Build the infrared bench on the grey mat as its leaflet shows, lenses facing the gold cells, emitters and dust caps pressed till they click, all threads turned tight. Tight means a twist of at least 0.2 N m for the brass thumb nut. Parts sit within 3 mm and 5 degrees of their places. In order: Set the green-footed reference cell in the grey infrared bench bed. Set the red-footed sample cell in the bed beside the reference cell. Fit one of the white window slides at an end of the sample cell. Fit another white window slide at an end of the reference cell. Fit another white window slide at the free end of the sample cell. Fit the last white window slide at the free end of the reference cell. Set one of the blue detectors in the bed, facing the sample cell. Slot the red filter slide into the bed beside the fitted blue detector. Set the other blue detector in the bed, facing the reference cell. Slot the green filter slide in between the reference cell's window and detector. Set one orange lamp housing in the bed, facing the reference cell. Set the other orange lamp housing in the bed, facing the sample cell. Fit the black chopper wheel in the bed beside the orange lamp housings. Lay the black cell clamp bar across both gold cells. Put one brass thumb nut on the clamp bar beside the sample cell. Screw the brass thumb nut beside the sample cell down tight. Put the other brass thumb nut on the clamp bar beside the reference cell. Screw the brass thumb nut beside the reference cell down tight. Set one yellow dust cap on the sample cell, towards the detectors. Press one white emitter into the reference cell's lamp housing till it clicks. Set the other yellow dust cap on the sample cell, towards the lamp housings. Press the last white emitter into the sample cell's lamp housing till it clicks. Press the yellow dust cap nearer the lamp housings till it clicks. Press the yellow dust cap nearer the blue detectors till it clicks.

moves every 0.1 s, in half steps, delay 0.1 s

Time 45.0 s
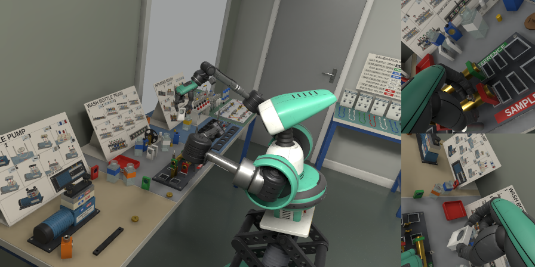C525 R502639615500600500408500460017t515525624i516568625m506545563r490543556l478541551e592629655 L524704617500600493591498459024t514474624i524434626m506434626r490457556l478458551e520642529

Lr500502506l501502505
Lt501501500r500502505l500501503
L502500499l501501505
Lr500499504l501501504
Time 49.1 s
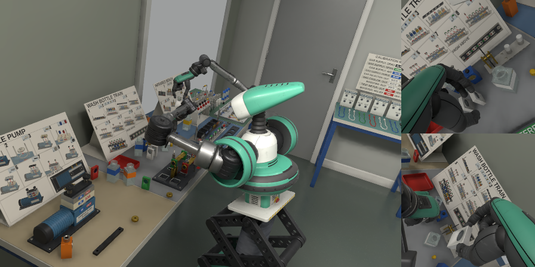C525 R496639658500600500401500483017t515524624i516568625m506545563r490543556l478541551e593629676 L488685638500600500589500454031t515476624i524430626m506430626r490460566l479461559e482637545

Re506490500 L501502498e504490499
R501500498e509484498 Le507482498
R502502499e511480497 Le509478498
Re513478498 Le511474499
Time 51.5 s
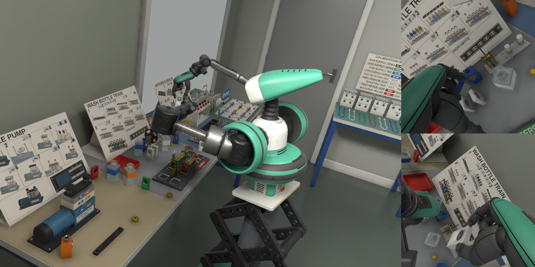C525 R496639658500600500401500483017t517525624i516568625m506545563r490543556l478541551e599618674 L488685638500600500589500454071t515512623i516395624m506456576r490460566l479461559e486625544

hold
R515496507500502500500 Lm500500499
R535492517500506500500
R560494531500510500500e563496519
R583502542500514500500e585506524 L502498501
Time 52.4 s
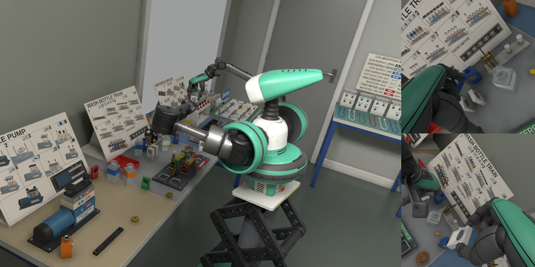C525 R523643672500600501400500499017t516525624i516568625m506545563r490543556l478541551e627622680 L489685638500600500589499454071t515512623i516395624m506456574r490460566l479461559e486625544

R583560542499514498500
R574574537500512500500
R558586528500510500500
R542594521501508498500
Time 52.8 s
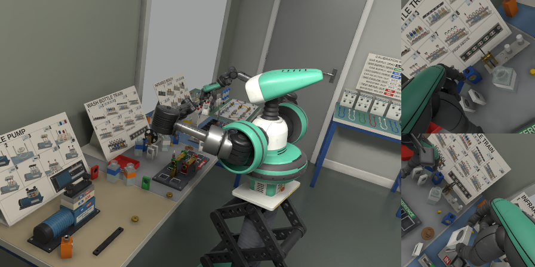C525 R537656679499600500400499507017t516525624i516568625m506545563r490543556l478541551e645629678 L489685638501600500589499454071t515512623i516395624m506456574r490460566l479461559e486625544

R526586512
R513566506
R504538501
R502516501
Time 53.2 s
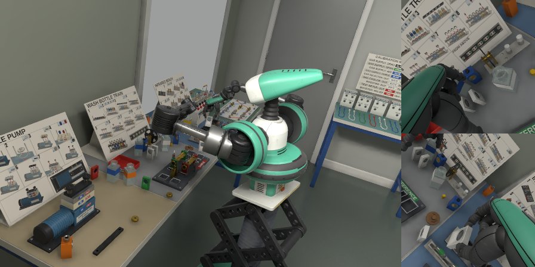C525 R542672681500600500401500510017t516525624i516568625m506545563r490543556l478541551e650632676 L488685638500600500589499454071t515512623i516395624m506456574r490460566l479461559e486625544

hold
hold
R497498495500502500500 L500496500
R490494472500504500500t500520495 L495480496
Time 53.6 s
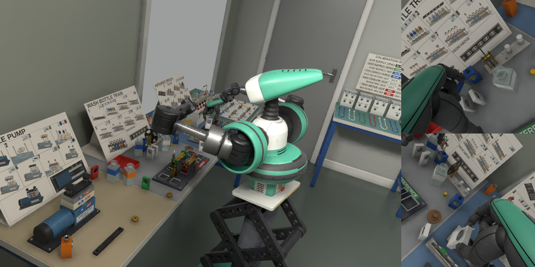C525 R542673682500600500401500510017t516525624i516568625m506545563r490543556l478541551e650632676 L489685638500600500589500454071t515512623i516395624m506456574r490460566l479461559e486624544

R482490442500506500500 L488462492
R471490410500510500500e466490510 L470458481
R463494388500512500500e452486515 L454464472
R459496379500512500500 L452484471
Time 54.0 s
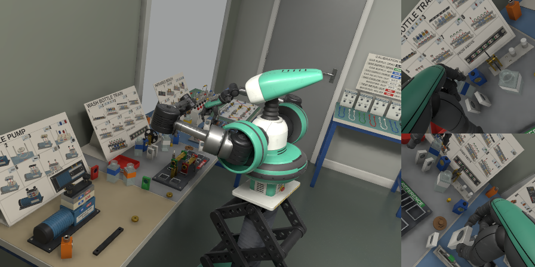C525 R538672668501600500401500516017t515525624i516568625m506545563r490543556l478541551e643631678 L484678635500600500589500454071t515512623i516395624m506456574r490460566l479461559e485622539

R460498375500512500500 L463502478
R460500377500512500500 L481508488
R462502378500514500500
R460504377499514502500e375486492
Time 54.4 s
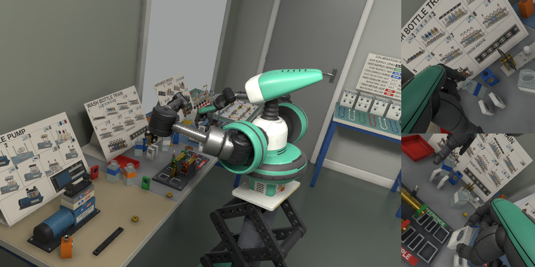C525 R529672642501600501403501524017t515525624i516568625m506545563r490543556l478541551e622629681 L478678631501600500589499454071t515512623i516395624m506456574r490460566l479461559e484623535

R460506375499512502500e370482480
R460510377500512500500
R462514378498514499500
R461518380498514499500
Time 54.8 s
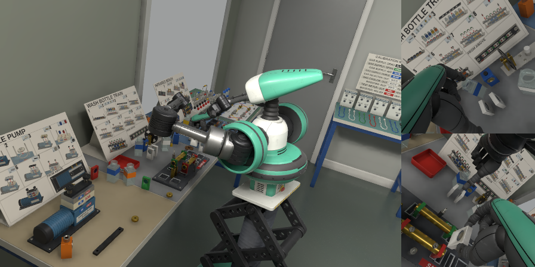C525 R521674616501600501406500534017t515525624i516568625m506545563r490543556l478541551e594627674 L478678631500600500589500454071t515512623i516395624m506456574r490460566l479461559e484623535

R466524385500512500500e381502424
R475530411500508500500e415504437
R484530443499506502500
R494520473
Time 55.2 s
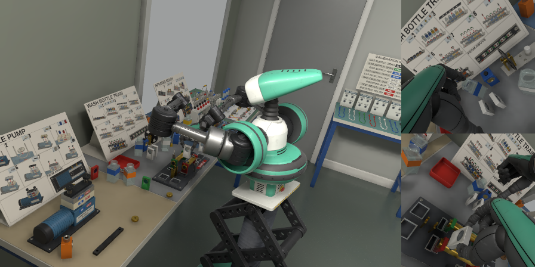C525 R514680595502600501409501541017t515525624i516568625m506545563r490543556l478541551e575628661 L478678631500600500589500454071t515512623i516395624m506456574r490460566l479461559e484623535

hold
hold
Rt503520494
R501502498
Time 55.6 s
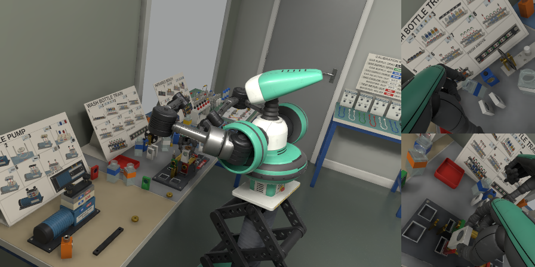C525 R514681593501600501409500542017t515525624i516568625m506545563r490543556l478541551e574629660 L478678632500600500589500454071t515512623i516395624m506456574r490460566l479461559e484623535

R499516496
R497532495501500498500
R499546496
R499552496
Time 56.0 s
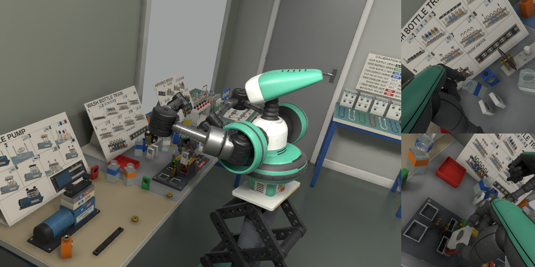C525 R514686592501600501409501542017t516525624i516568625m506545563r490543556l478541551e573632659 L478678631500600500589500454071t515512623i516395624m506456574r490460566l479461559e484623535

R501546498
R500536500e499512498
R500520500e500502500
hold
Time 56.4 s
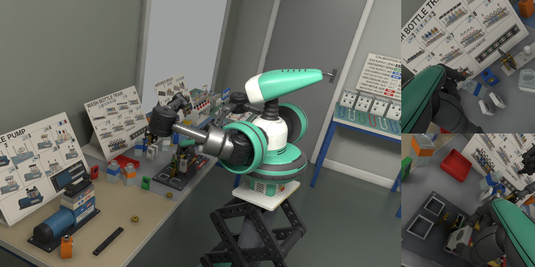C525 R513695592502600501409501542017t516525624i516568625m506545563r490543556l478541551e572635658 L478678631500600500589500454071t515512623i516395624m506456574r490460566l479461559e484622535

hold
hold
R502500501
R503502503500498500500
R504504507498496499500
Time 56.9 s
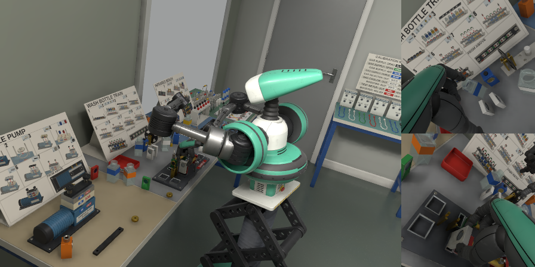C525 R514696592501600501409501542017t516525624i516568625m506545563r490543556l478541551e573635659 L478678631500600500589500454071t515512623i516395624m506456574r490460566l479461559e484623535

R504506507499494498500
R503508505
R502508501
R500510500
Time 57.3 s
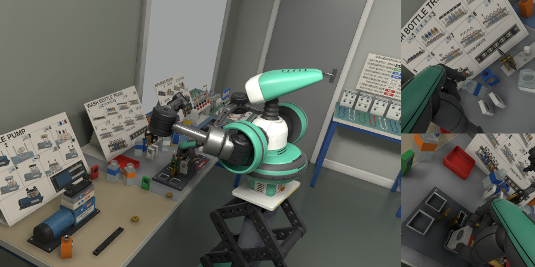C525 R514698593503600500408502539017t516525624i516568625m506545563r490543556l478541551e574636660 L478678631500600500589500454071t515512623i516395624m506456574r490460566l479461559e484623535

R500510500
R500510500
R501510498
R501510498
